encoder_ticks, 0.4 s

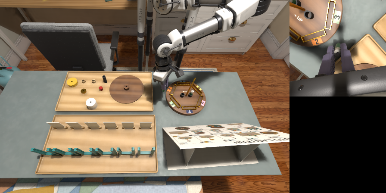R joints -75 107 99 138 94 80 -135, 574 85 930, 7 19 -98, 95 -31 1, 13. Torso joints 678. Base. Camera 995 74 1509, -50 -10 -86, -24 97 2
1193,3265,3170,3623,3116,2955,508,13,678,0,0,2048

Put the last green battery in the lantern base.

1024,3265,3172,3602,3109,2959,512,0,678,0,0,2048
